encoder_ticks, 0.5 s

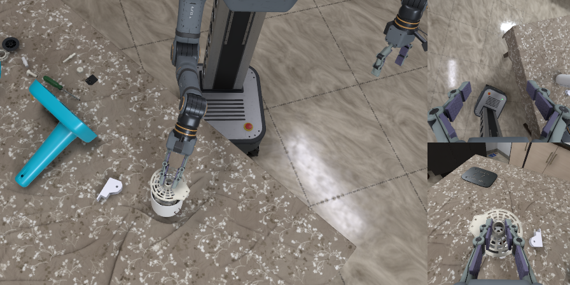R joints 28 6 95 -12 -76 -162, 685 -312 238, 71 -29 -64, -36 -93 3, 25. L joints 27 99 127 101 -87 -111, 424 336 426, 39 -3 -92, 48 -85 23, 106. Torso joints 719. Camera 1162 -366 1549, -41 13 -90, 7 99 11
2365,2112,3134,1910,1183,202,25,2358,3170,3496,3193,1055,779,106,719

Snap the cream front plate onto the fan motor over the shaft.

2318,2101,3094,1884,1270,223,0,2359,3168,3496,3192,1053,780,106,720
